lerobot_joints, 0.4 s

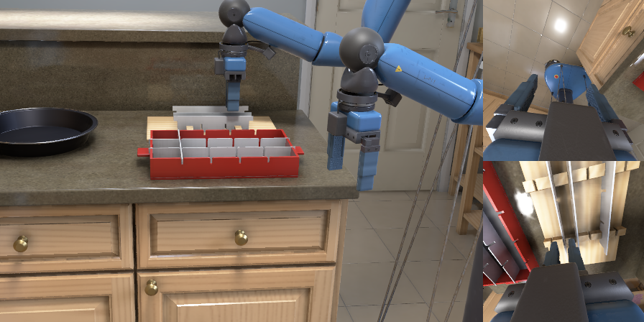R joints 23 13 97 0 -111 -8, 475 -382 80, 0 0 -100, -25 -97 0, 20. L joints -14 5 109 0 -115 14, 444 124 86, 0 0 -100, 0 -100 0, 94. Torso joints 819. Base. Camera 1043 1051 507, -36 -86 -35, -93 37 3
{"right_j1.pos": 23.0, "right_j2.pos": 13.3, "right_j3.pos": 97.5, "right_j4.pos": 0.2, "right_j5.pos": -111.1, "right_j6.pos": -8.5, "right_grip.pos": 21, "left_j1.pos": -14.2, "left_j2.pos": 5.4, "left_j3.pos": 109.1, "left_j4.pos": 0.0, "left_j5.pos": -114.5, "left_j6.pos": 14.2, "left_grip.pos": 100, "t1.pos": 819.3, "forward.pos": 0.0, "left.pos": 0.0, "turn_left.pos": 0.0}

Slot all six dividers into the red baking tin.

{"right_j1.pos": 22.5, "right_j2.pos": 16.7, "right_j3.pos": 90.1, "right_j4.pos": 0.1, "right_j5.pos": -107.1, "right_j6.pos": -8.1, "right_grip.pos": 21, "left_j1.pos": -14.2, "left_j2.pos": 5.4, "left_j3.pos": 109.1, "left_j4.pos": 0.0, "left_j5.pos": -114.5, "left_j6.pos": 14.2, "left_grip.pos": 100, "t1.pos": 819.3, "forward.pos": 0.0, "left.pos": 0.1, "turn_left.pos": 0.0}
